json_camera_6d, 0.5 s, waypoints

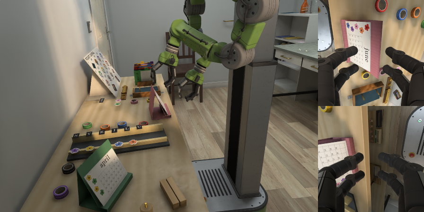R 132 -51 1195, -44 84 32, 89 38 24, 24, tips 19 -20 147, 18 20 147, -18 20 147, -18 -20 147. L 7 -117 1103, -33 89 33, -94 -26 -24, 47, tips 19 32 147, 18 -31 147, -18 -31 147, -18 31 146. Base. Camera 503, -7 -91 -40
{"right": {"position": [0.132, -0.051, 1.195], "rotation": [-0.080, -0.397, 0.914, 0.892, 0.380, 0.243], "gripper": 0.024, "thumb": [0.019, -0.020, 0.147], "index": [0.018, 0.020, 0.147], "middle": [-0.018, 0.020, 0.147], "ring": [-0.018, -0.020, 0.147]}, "left": {"position": [0.007, -0.117, 1.103], "rotation": [0.127, 0.385, -0.914, -0.937, -0.256, -0.238], "gripper": 0.047, "thumb": [0.019, 0.032, 0.147], "index": [0.018, -0.031, 0.147], "middle": [-0.018, -0.031, 0.147], "ring": [-0.018, 0.031, 0.146]}, "base": [0.000, 0.000, 0.000]}

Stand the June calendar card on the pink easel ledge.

{"right": {"position": [0.132, -0.051, 1.195], "rotation": [-0.080, -0.398, 0.914, 0.893, 0.379, 0.244], "gripper": 0.023, "thumb": [0.019, -0.020, 0.147], "index": [0.018, 0.020, 0.147], "middle": [-0.018, 0.021, 0.147], "ring": [-0.018, -0.020, 0.147]}, "left": {"position": [0.009, -0.150, 1.075], "rotation": [0.135, 0.384, -0.913, -0.951, -0.210, -0.228], "gripper": 0.060, "thumb": [0.019, 0.038, 0.147], "index": [0.018, -0.038, 0.147], "middle": [-0.018, -0.038, 0.146], "ring": [-0.018, 0.038, 0.146]}, "base": [0.000, 0.000, 0.000]}
